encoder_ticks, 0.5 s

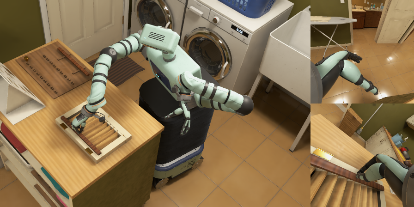R joints 129 13 -100 47 -116 80 -130, 693 93 63, -1 0 -100, 99 -14 -1, 0, tips 13 35 105, 15 43 105, 6 36 56. L joints 91 132 -25 140 -129 134 -66, 372 398 254, 72 2 -69, 26 -93 25, 81, tips 13 10 103, 18 -89 104, 3 -89 105. Torso joints 99. Base. Camera 1101 1128 1505, -43 -52 -74, -83 55 10
3517,2199,907,2582,723,2963,571,0,13,35,105,15,43,105,6,36,56,3085,3553,1759,3645,576,3568,1294,81,13,10,103,18,-89,104,3,-89,105,99,0,0,2048

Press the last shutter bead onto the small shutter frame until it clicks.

3519,2201,907,2586,723,2964,572,0,13,42,102,15,36,103,6,37,54,3087,3553,1756,3647,577,3567,1295,81,13,10,103,18,-89,104,3,-89,105,100,0,0,2048
